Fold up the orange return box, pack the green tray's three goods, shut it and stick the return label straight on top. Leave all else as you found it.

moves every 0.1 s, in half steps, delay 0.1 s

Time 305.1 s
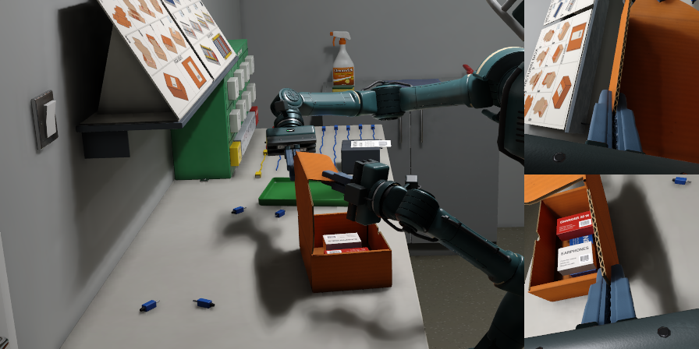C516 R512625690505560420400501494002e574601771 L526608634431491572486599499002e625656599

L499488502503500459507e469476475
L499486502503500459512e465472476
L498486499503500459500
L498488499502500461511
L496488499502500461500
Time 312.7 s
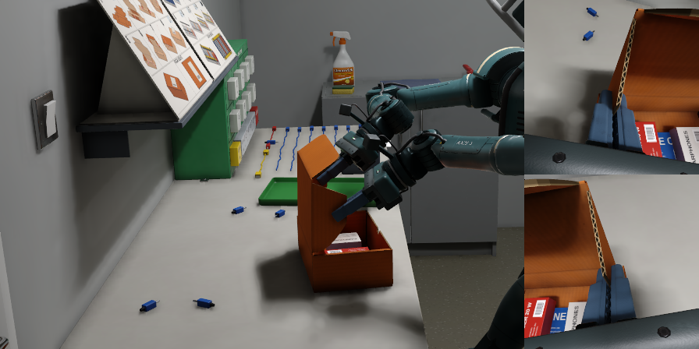C516 R524625681420557481477500597002e571602765 L529625623418557509511501599002e612582556

R513512489497530520500 L511514511503470521500
R515516492495524526500 L514516508503476526500
R516518494494518529500e497524464 L515520506502482530500
R515518498496510530500 L515520504502490532500
R515518500498504529500 L514520502500496529500e493536511
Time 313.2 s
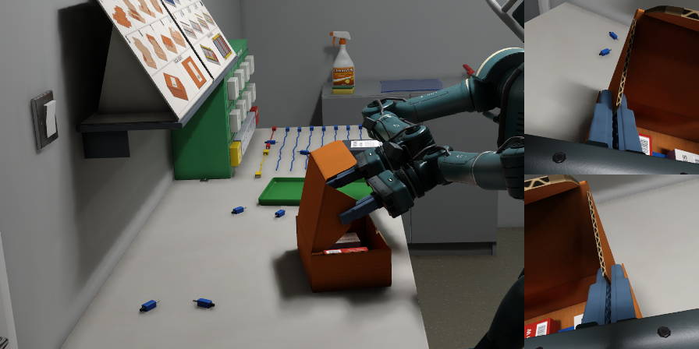C516 R528628678407538503504503600002e568609751 L533628626408537486484498599002e602590563

R514518502500500529500 L515522500498500529500e498534506
R514520502500498529500 L515524498496502530500e501536504
R512518503503492526500 L514520495496508524500e509526496
R507512506506488516500 L508516494493512517500
R504508507509488511500 L506512493491514510500
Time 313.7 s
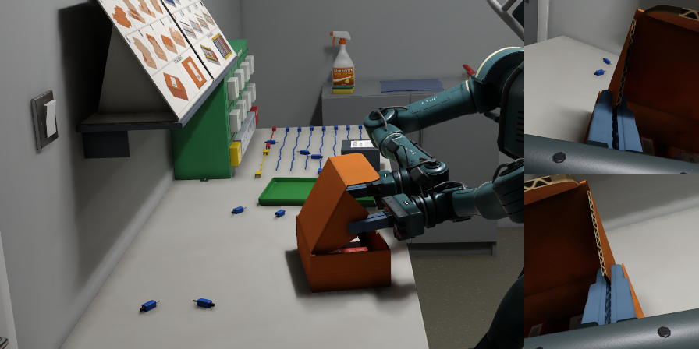C516 R532633679401511501502505600002e569613750 L536633626402511487486496599002e602599564

R502508507509488511500 L504512493492512508500
R503506505506492508500 L503510495494508507500
L501506496498504501500
L501504498
hold
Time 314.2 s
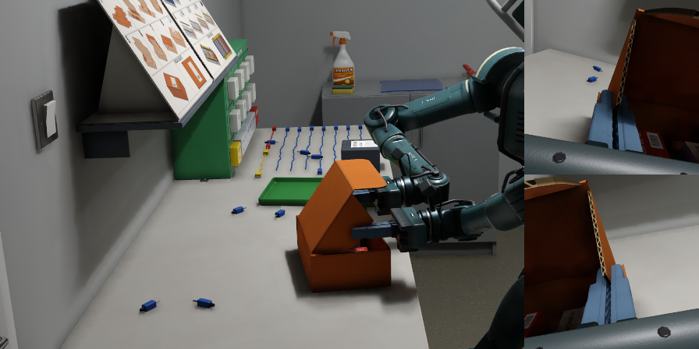C516 R533635680400503492492499600002e570612754 L537634625400503495495501600002e605600561

L501504498501500498522
hold
hold
hold
hold
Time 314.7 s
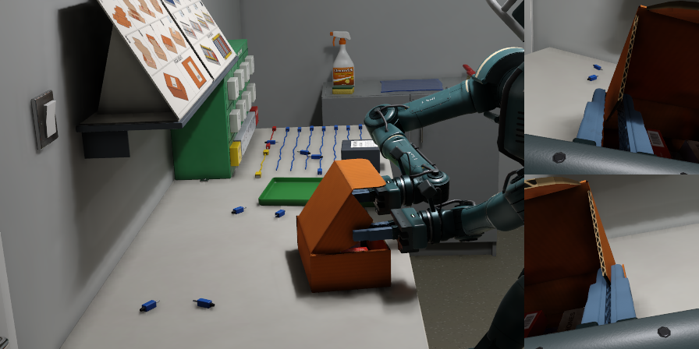C516 R533635680400504493493499600002e570612754 L537635625400503495496501600020e606600561

hold
L502500501
L527498501
L557498503e510504492
L566498501
L552498500500498500496
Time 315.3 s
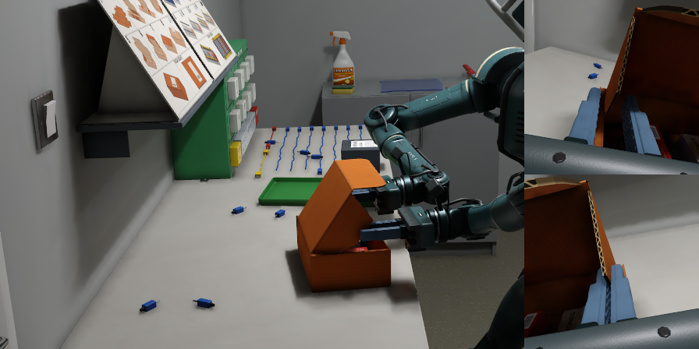C516 R533635680400504492492499600002e570612754 L543635625400504496496501600024e607600560

L532496475501494496500
L513490443504488493500e540478465
L499488442506482487500
L495486464507474481500
L494486484508470477500
